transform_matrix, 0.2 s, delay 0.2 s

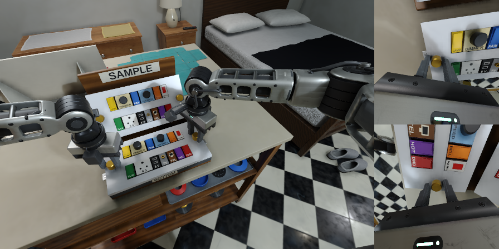R 458 -88 62, 1 0 -100, 83 56 1, 33. L 388 181 58, 0 0 -100, -9 -100 0, 33. Base. Head -8 48. Camera 118 -11 505, 66 -9 -75, -14 -99 0
right matrix: -0.557 0.830 0.007 0.458 0.830 0.557 0.004 -0.088 -0.001 0.008 -1.000 0.062; gripper: 0.033
left matrix: 0.996 -0.089 -0.001 0.388 -0.089 -0.996 -0.001 0.181 0.000 0.001 -1.000 0.058; gripper: 0.033
base: 0.000 0.000 0.000
head: -0.140 0.844

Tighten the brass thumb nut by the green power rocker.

right matrix: -0.994 0.113 0.005 0.458 0.113 0.994 0.003 -0.088 -0.005 0.004 -1.000 0.061
left matrix: 0.708 0.706 -0.001 0.388 0.706 -0.708 -0.001 0.181 -0.001 0.000 -1.000 0.058
